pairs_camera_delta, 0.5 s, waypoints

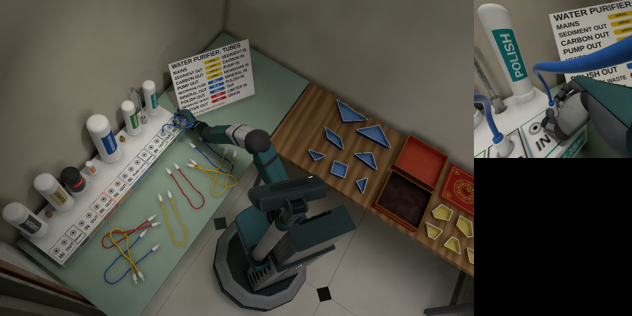R -309 -183 1771, -87 16 46, 1 -94 35, 3, tips 20 34 106, 18 58 108, 7 45 63. Base. Camera 1580, 11 -45 -89

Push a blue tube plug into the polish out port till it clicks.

position x=+1 y=+6 z=+11 rotation rx=-0.1 ry=+0.4 rz=-0.2 grip=-3 thumb thumb_x=+0 thumb_y=+15 thumb_z=-8 index index_x=+4 index_y=-16 index_z=-9 middle middle_x=+0 middle_y=+0 middle_z=+0 | base forward=+0 left=+0 turn_left=+0.0
